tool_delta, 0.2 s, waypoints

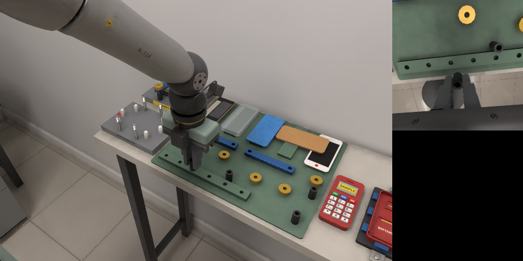R -26 525 497, 1 100 0, 81 -1 -58, 14. Base. Camera 1439, -2 66 75, 100 4 0

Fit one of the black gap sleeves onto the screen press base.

R520459476499499504494 B500500500
